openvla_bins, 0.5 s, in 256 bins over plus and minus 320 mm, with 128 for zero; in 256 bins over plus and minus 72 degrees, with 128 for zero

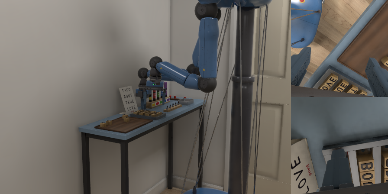R -12 69 2293, 0 98 18, 86 9 -50, 0. L 49 30 2004, -4 98 21, -100 -6 6, 94. Base. Camera 531, 0 -98 -18

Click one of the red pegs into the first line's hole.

128 124 127 128 128 128 1 128 128 128 128 128 128 255 128 128 128
